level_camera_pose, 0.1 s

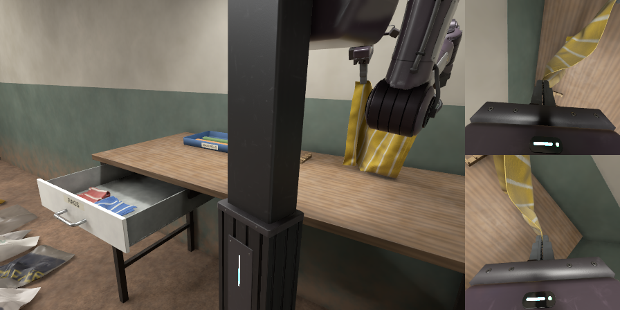R 560 86 821, 24 88 42, 90 -36 24, 2. L 463 15 1000, 25 93 27, -47 36 -80, 2. Base. Camera 1202, 0 28 96, 100 0 0
R640522455524588542590464524002 L616504500525593527453536420002 B500500500

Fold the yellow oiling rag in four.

R641519456524589538587463532000 L614505501528593525443537426000
